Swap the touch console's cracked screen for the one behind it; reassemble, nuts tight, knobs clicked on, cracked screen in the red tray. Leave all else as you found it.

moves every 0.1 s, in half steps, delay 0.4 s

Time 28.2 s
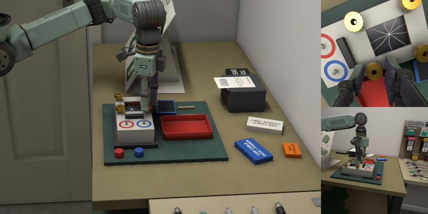C528 R495660573500600500527500596028e457618652

R500498502500374500500e488474499
R500498502500372500500e494488500
R500498502500374500500e500498500
R500498502502372500500e502502500
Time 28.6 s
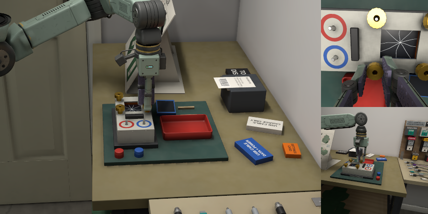C528 R495660573500600500475500597023e455613653

R498496502502372500500
R498496502500374500500e498500502
R498496502500372500500e498498500
R498496502500374502500e504506498
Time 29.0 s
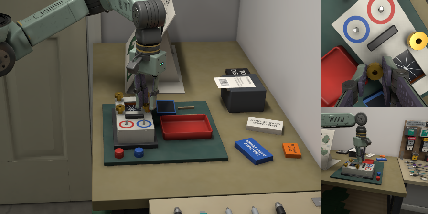C528 R495660573500600500409500542022e453610652

R496496502500372502500e500496498
R496496502500374502500e502504500
R496496500500372502500
R496494500500376502500e502500496
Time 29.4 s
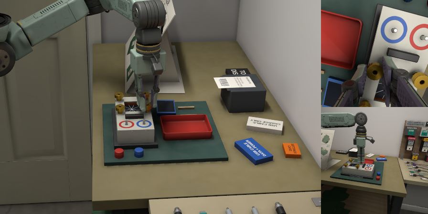C528 R495660573501600500410500456022e453610653

R496494500500372500500e500496498
R496494500500372500500e504506498
R496494498500372502500e500496496
R498494498500376502500e504504496
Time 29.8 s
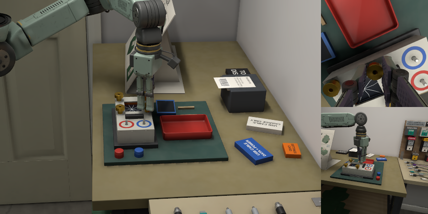C528 R495660573500600500479500402022e453609653

R498496498500372500500e500496496
R498498500500380500500
R498498500500422500500
R500500500500470500500
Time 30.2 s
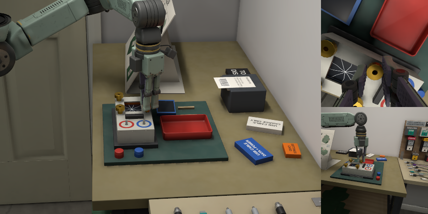C528 R495659573500600500563500422022e453609653

hold
hold
R500482500
R500466504500504500500
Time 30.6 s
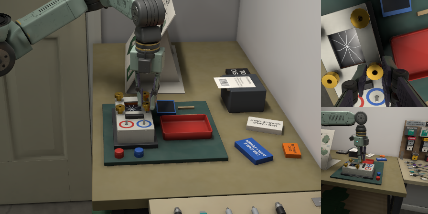C528 R495659573500600500599500488022e452607652

R498458530500530500500
R496464560500558500500
R492478592500576500500e474530568
R491492606500578502500
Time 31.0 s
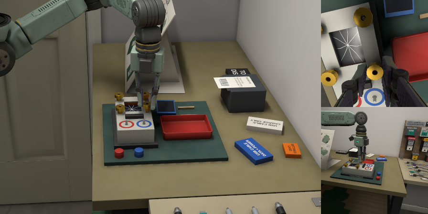C528 R495658573500600500600500490022e452606652

R491502614500578502500
R491510612502582500500
R492540590502588500500e458536561
R496572560502590500500e471542546
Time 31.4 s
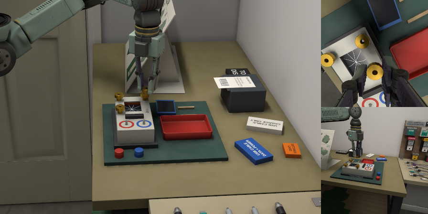C528 R493651587501600500588499452022e446610664

R498590528502578500500e486546531
R499590510500560500500e491526517
R500566500500532500500e493508508
R500540500e496504506
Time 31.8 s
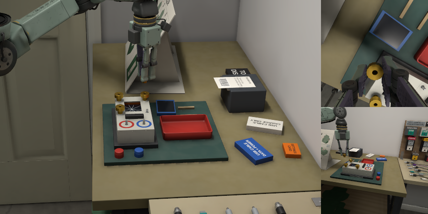C528 R492654605500600499552499415022e439616675

R500520500
R500510500500500500510
R500504500500502500500
hold
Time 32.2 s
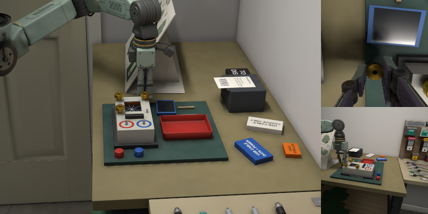C528 R492671609500600500512500401022e437622679

hold
hold
hold
hold
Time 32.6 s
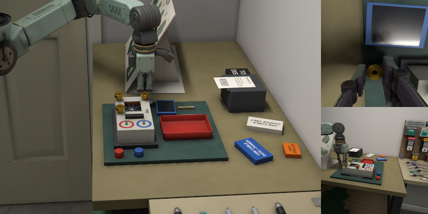C528 R492674609500600500510500401030e436623680

hold
R500472500500506500500
R500444500500520500500
R500434500500556500500
R500444498500592500500e503482490
R498452496500612500500e501478490
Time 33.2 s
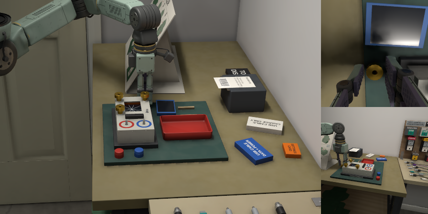C528 R492674609500600500510500401032e436623680

R495456490500620500500e505482488
R491464481500622500500e507482486
R490476471500618500500e515494483
R486484463500618500500e515492481
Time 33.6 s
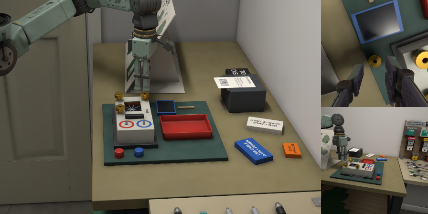C528 R492661609500600500465500406032e437620679

R483492457500618500500e519496479
R481496451500620500500e526504478
R479500451500618500500e522496475
R479500449500618500500e524498473
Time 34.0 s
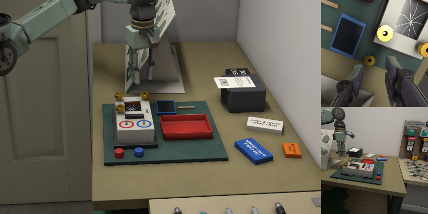C528 R490654605500600500407500464032e438616676

R479500449500618500500e526504472
R479500449500618500500e524498471
R479502449500618502500e526504470
R479500447500618502500e524498467
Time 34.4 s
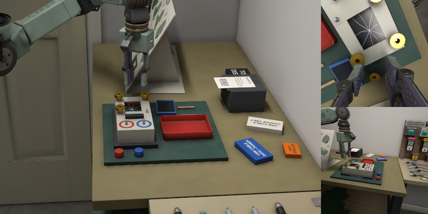C528 R486654595500600500411500545032e442616671

R481500449500618500500e524500465
R481500451498618500500e522502469
R481502453498620500500e520498469
R483512459500616500500e522510471
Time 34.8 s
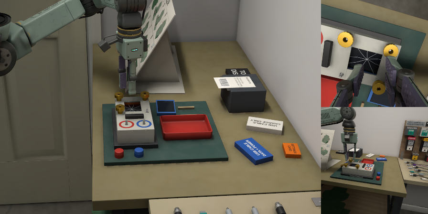C528 R481654583500600500484500599032e449616664

R486516467500606500500e524524475
R493512484500564500500
R498504494500526500500
R500500500500504500500
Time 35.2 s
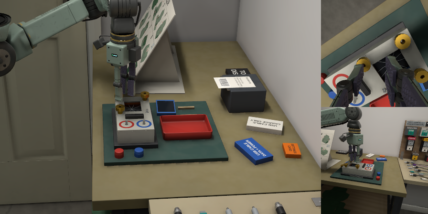C528 R477655573500600500562500578032e453616657

hold
R500502500
R500514500
R500528500500500500468
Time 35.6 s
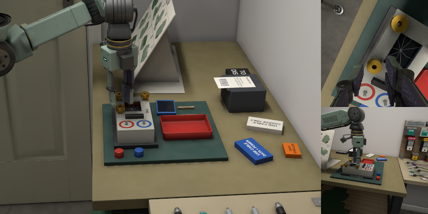C528 R476656571500600500582499557032e455619655

R500524500
R500510500
hold
hold
hold
